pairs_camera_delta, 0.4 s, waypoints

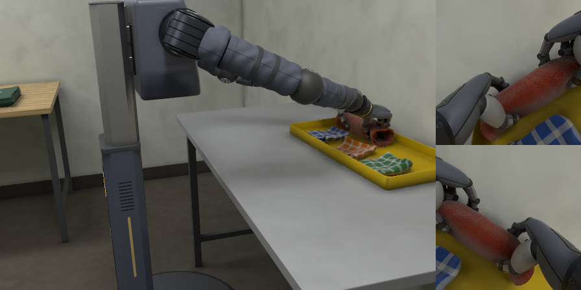R 553 -50 1599, 26 77 58, 84 -47 25, 44, tips 17 13 125, 24 73 126, 7 71 125, -10 43 56, -22 42 51. L 513 -87 1716, 40 90 19, -91 41 -7, 44, tips 15 -16 125, 24 -76 125, 6 -74 125, -10 -43 56, -22 -42 51. Base. Camera 530, -4 -95 -32

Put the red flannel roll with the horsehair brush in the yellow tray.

R: position x=-3 y=+3 z=+0 rotation rx=-1.3 ry=-0.7 rz=+2.4 grip=-15 thumb thumb_x=+0 thumb_y=+26 thumb_z=-5 index index_x=-1 index_y=-11 index_z=-2 middle middle_x=-1 middle_y=-11 middle_z=-4 ring ring_x=+0 ring_y=+0 ring_z=+0 little little_x=+0 little_y=+0 little_z=+0 | L: position x=-3 y=+3 z=+0 rotation rx=-0.8 ry=-0.8 rz=+2.5 grip=-15 thumb thumb_x=+2 thumb_y=-25 thumb_z=-5 index index_x=-1 index_y=+12 index_z=-2 middle middle_x=+0 middle_y=+10 middle_z=-3 ring ring_x=+0 ring_y=+0 ring_z=+0 little little_x=+1 little_y=+1 little_z=+1 | base forward=+0 left=+0 turn_left=+0.0
